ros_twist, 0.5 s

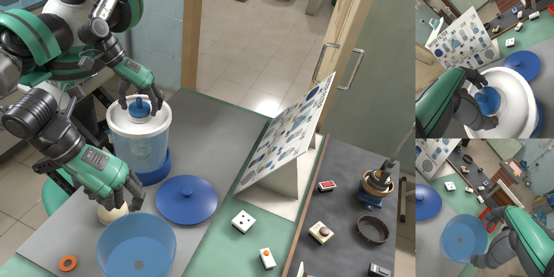R 521 -454 267, -1 0 -100, 97 26 -1, 66, tips 15 6 124, 24 87 125, 7 87 125, -10 40 66, -22 39 59. L 381 -155 233, 0 0 -100, -95 -30 0, 66, tips 15 -6 124, 24 -87 125, 6 -87 125, -10 -40 66, -22 -39 59. Base. Camera 812 -761 800, -26 70 -67, 90 42 9

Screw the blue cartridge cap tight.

right_twist: {linear: {x: 0.000, y: 0.000, z: 0.000}, angular: {x: 0.00, y: 0.00, z: 0.00}}
right_gripper: {position: 0.066}
right_thumb: {thumb_x: 0.000, thumb_y: 0.000, thumb_z: 0.000}
right_index: {index_x: 0.000, index_y: 0.000, index_z: 0.000}
right_middle: {middle_x: 0.000, middle_y: 0.000, middle_z: 0.000}
right_ring: {ring_x: 0.000, ring_y: 0.000, ring_z: 0.000}
right_little: {little_x: 0.000, little_y: 0.000, little_z: 0.000}
left_twist: {linear: {x: 0.003, y: 0.003, z: -0.001}, angular: {x: 0.00, y: 0.00, z: 0.00}}
left_gripper: {position: 0.038}
left_thumb: {thumb_x: 0.000, thumb_y: -0.020, thumb_z: 0.000}
left_index: {index_x: 0.000, index_y: 0.019, index_z: 0.000}
left_middle: {middle_x: 0.000, middle_y: 0.017, middle_z: 0.000}
left_ring: {ring_x: 0.000, ring_y: 0.000, ring_z: 0.000}
left_little: {little_x: 0.000, little_y: 0.000, little_z: 0.000}
cmd_vel: {linear: {x: 0.000, y: 0.000}, angular: {z: 0.000}}
